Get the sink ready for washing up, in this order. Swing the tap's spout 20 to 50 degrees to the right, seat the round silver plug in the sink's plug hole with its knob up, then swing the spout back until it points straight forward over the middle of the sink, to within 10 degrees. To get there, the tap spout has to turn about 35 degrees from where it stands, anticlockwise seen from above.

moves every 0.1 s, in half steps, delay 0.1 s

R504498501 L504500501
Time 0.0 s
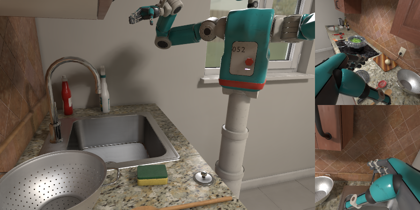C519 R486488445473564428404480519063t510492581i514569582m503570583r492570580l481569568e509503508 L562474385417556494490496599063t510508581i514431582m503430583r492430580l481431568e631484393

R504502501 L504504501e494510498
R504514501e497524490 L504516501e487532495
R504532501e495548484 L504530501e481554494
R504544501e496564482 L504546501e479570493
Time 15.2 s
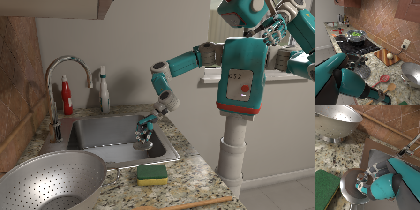C519 R486585412493588454401497510007t510520582i510544583m504530541r494528537l486527534e506539474 L562500384417556494490496599063t510508581i514431582m503430583r492430580l481431568e619520391

R367486674499566502500e487444576
R394486682501568503500e497456571
R424492675502568501500e505470561
R452496655502562501500e507478549
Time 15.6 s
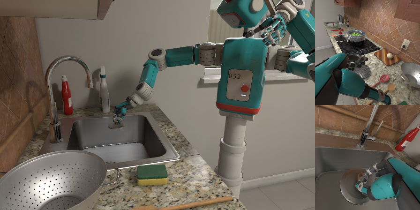C519 R459583448472588462416497554007t510520582i510544583m504530541r494528537l486527534e503526492 L562500385417556494490496599063t510508581i514431582m503430583r492430580l481431568e619520391

R476500627502552501500
R491502594502538501500
R497502558502524501500
R502500526
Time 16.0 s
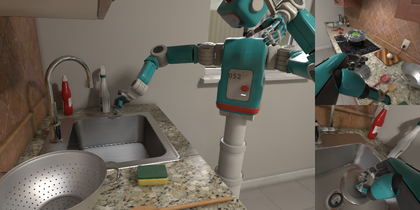C519 R454583473461588473439497579007t510520582i510544583m504530541r494528537l486527534e505523501 L562500385417556494490496599063t510508581i514431582m503430583r492430580l481431568e619520391

hold
hold
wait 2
R504496499
R507496498
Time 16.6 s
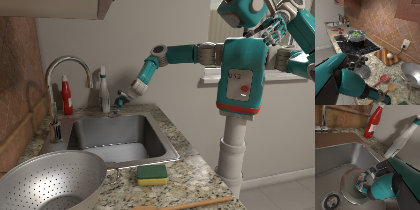C519 R454583474461588475441497580007t510520582i510544583m504530541r494528537l486527534e505523502 L562500385417556494490496599063t510508581i514431582m503430583r492430580l481431568e619520391

hold
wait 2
L504500501
L504504501
R504496501e500506500 L504508501e491516501
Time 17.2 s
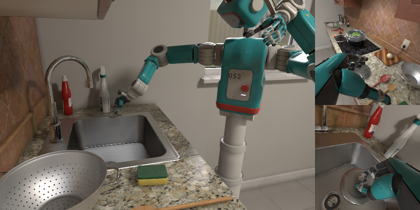C519 R454583474461588475441497580007t510520582i510544583m504530541r494528537l486527534e505523502 L562500385417556494490496599063t510508581i514431582m503430583r492430580l481431568e619520391

Rt502525488i505474487e501512504 L504512501e487522500
Re502518507 L504516501e489526501
Re502520507 L504520501e492528499
Re504522508 L504526501e492532499
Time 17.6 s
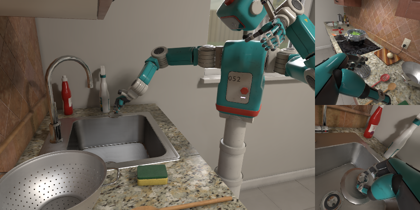C519 R454583474461588475441497580006t508521582i510544583m504530541r494528537l486527534e506525504 L562503385417556494490496599063t510508581i514431582m503430583r492430580l481431568e618524391

Re503526510 L504530501e492536499
Rt507525488e505530510 L504532501e490538499
Re505534510 L504534501e490542499
Re505538510 L504536501e490544499
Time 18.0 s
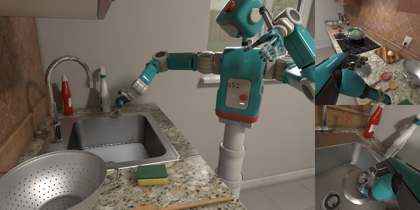C519 R454583474461588475441497580006t505521581i511544583m504530541r494528537l486527534e507530507 L562510384417556494490496599063t510508581i514431582m503430583r492430580l481431568e616531391

Re505540510 L504540501e490546499
Rt508525488e504542508 L504542501e492548499
Re504542506 L504544501e492550499
Re503542503 L504546501e492550499
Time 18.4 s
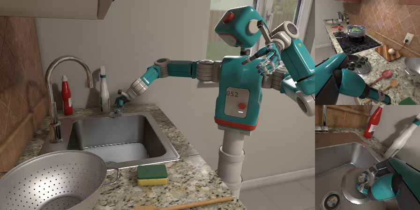C519 R454583474461588475441497580006t507521582i511544583m504530541r494528537l486527534e509538510 L562518384417556494490496599063t510508581i514431582m503430583r492430580l481431568e614541391

Re501542503 L504546501e494548498
Re500544500 L504546501e497546497
Re500546500 L504544501e499546497
Re499540497 L504544501e501542496
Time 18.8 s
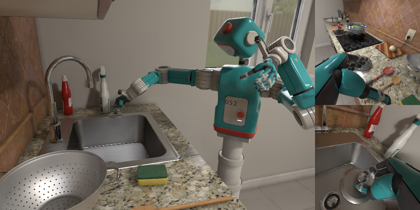C519 R454583474461588475441497580007t510520582i510544583m504530541r494528537l486527534e510547511 L562529384417556494490496599063t510508581i514431582m503430583r492430580l481431568e614551390

Re497538495 L503544503e501542496
Re496542494 L506542502e501542496
Re496542492 L504540501e501540496
Re494536492 L504538501e501536496
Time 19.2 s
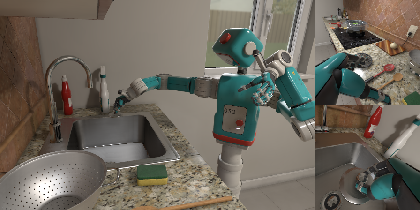C519 R454583474461588475441497580007t511520582i510544583m504530541r494528537l486527534e510556511 L562538384417556494490496599063t510508581i514431582m503430583r492430580l481431568e614560390

Re494536492 L504534501e499534496
Re493536489 L504530501e497532495
Re493530489 L504528501e499528497
Re494522492 L504524501e501524498
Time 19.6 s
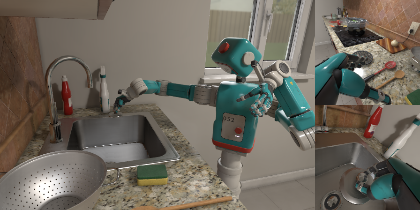C519 R454583474461588475441497580007t511520582i510544583m504530541r494528537l486527534e509564511 L562545384417556494490496599063t510508581i514431582m503430583r492430580l481431568e614567389

Re494516492 L504520501e501520498
R504500501 L503518503e501518498
L503512503e501514498
L504506501
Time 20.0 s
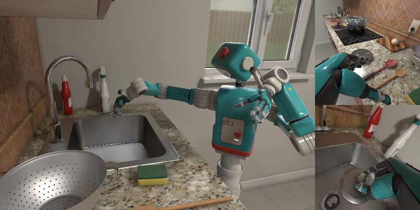C519 R454583474461588475441497580007t511520582i510544583m504530541r494528537l486527534e509568510 L562549385417556494490496599063t510508581i514431582m503430583r492430580l481431568e614571388

hold
hold
hold
R501512498
R499530497
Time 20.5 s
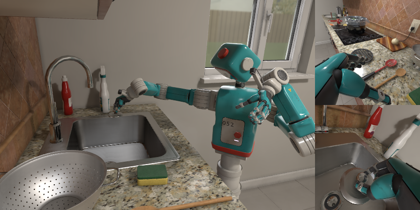C519 R454583474461588475441497580007t511520582i510544583m504530541r494528537l486527534e509568510 L562549385417556494490496599063t510508581i514431582m503430583r492430580l481431568e614572388

R494556494
R489578490
R486594487
R486604487
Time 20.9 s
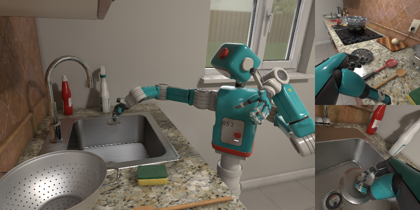C519 R452594472460588475441497580007t511520582i510544583m504530541r494528537l486527534e509569509 L562549385417556494490496599063t510508581i514431582m503430583r492430580l481431568e614572388

R486606487
R486606487
R486604487
R487598489
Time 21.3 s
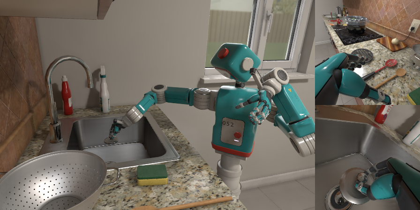C519 R448617469461588475441497580007t511520582i510544583m504530541r494528537l486527534e505570503 L562549385417556494490496599063t510508581i514431582m503430583r492430580l481431568e614572388

R490582492
R496568494
R499560497
R503556499
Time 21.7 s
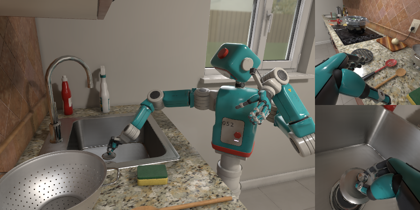C519 R445637467461588474440497580007t511520582i510544583m504530541r494528537l486527534e501577490 L562550385417556494490496599063t510508581i514431582m503430583r492430580l481431568e614572388

R503544499
R504532501
R504516501
R504504501t502526487
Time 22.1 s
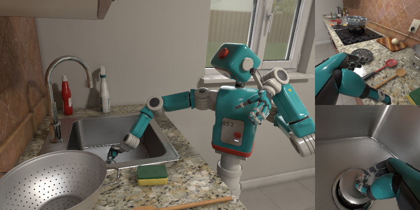C519 R445646467461588474440497580007t511520582i510544583m504530541r494528537l486527534e502581486 L562550385417556494490496599063t510508581i514431582m503430583r492430580l481431568e614572388

hold
hold
R504500501
R503502503
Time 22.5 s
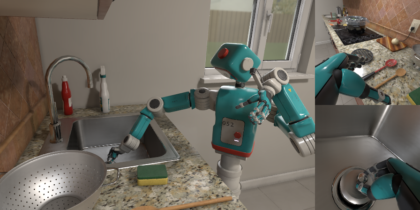C519 R445646467461588474441497580007t510520582i510544583m504530541r494528537l486527534e502581485 L562549385417556494490496599063t510508581i514431582m503430583r492430580l481431568e614572388

R503506503
R503506503
R504506501
R504506501
